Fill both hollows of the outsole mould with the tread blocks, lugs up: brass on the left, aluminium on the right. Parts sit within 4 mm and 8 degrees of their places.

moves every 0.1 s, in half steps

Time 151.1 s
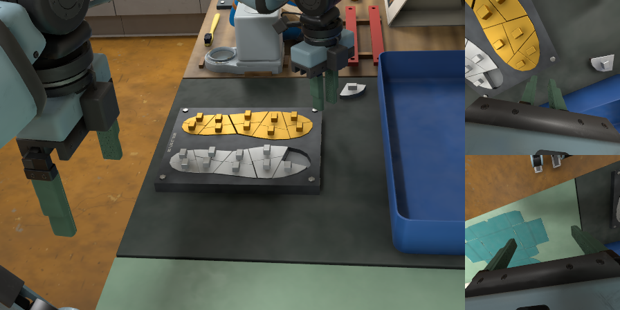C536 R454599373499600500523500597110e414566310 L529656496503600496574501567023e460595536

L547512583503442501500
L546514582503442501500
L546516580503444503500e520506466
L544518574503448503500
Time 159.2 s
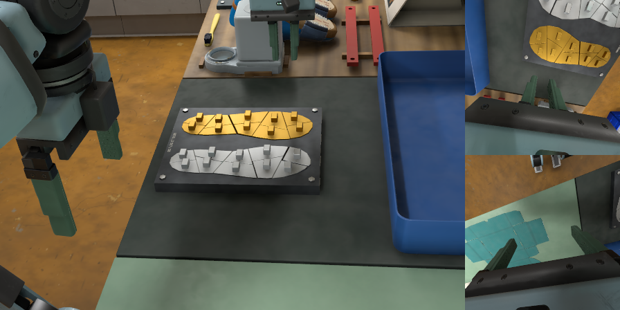C536 R454599373500600500523500597110e414566310 L511638509500600499401500514023e446587552

hold
hold
hold
hold
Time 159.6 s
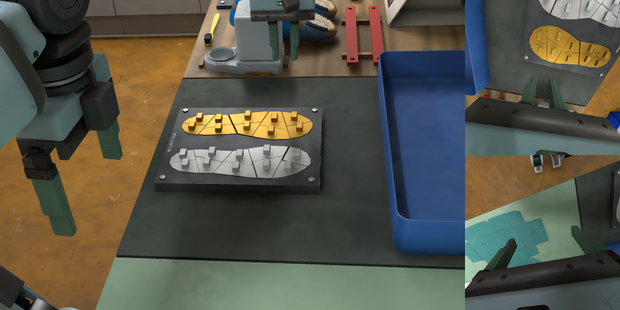C536 R454599373500600500523500597110e414566310 L511638509500600499401500514023e446587552

done
